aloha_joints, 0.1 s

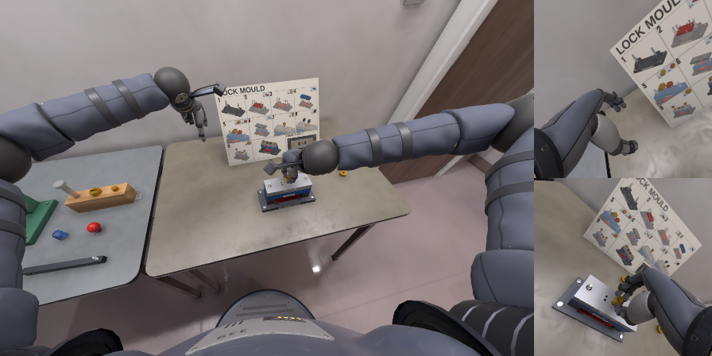R joints 102 40 -114 126 46 -67 89, 491 -105 119, 5 -1 -100, 98 17 4, 10, tips 14 33 124, 25 60 125, 6 58 125, -10 43 56, -22 42 51. L joints 94 37 -92 88 60 -74 66, 661 179 193, 1 0 -100, -99 -17 -1, 67, tips 15 -6 124, 24 -88 125, 7 -88 125, -10 -40 66, -22 -39 60. Torso joints 599. Camera 127 -5 565, 63 -5 -77, -7 -100 0
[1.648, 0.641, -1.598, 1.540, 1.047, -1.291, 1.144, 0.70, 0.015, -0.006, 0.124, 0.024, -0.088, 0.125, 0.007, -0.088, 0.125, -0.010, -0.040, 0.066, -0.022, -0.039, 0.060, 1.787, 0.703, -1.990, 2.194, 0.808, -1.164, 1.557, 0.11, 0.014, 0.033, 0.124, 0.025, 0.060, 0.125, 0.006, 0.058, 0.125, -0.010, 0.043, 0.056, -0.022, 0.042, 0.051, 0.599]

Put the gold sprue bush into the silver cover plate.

[1.648, 0.641, -1.598, 1.540, 1.047, -1.291, 1.144, 0.70, 0.015, -0.006, 0.124, 0.024, -0.088, 0.125, 0.007, -0.088, 0.125, -0.010, -0.040, 0.066, -0.021, -0.039, 0.060, 1.774, 0.701, -1.994, 2.190, 0.791, -1.162, 1.564, 0.00, 0.016, 0.051, 0.117, 0.022, 0.048, 0.121, 0.005, 0.049, 0.121, -0.011, 0.043, 0.056, -0.021, 0.042, 0.050, 0.599]
